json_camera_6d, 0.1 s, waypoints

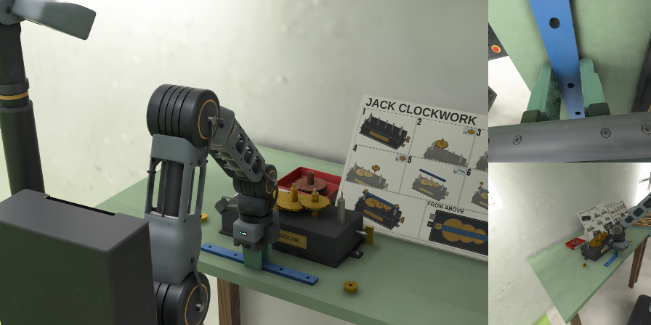R 28 204 1708, 3 91 41, 55 -36 75, 24. Base. Camera 893, -3 -91 -41
{"arm": {"position": [0.028, 0.204, 1.708], "rotation": [-0.834, -0.203, 0.514, 0.551, -0.358, 0.754], "gripper": 0.024}, "base": [0.000, 0.000, 0.000]}

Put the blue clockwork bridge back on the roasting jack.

{"arm": {"position": [0.031, 0.166, 1.697], "rotation": [-0.834, -0.205, 0.513, 0.551, -0.356, 0.755], "gripper": 0.000}, "base": [0.000, 0.000, 0.000]}
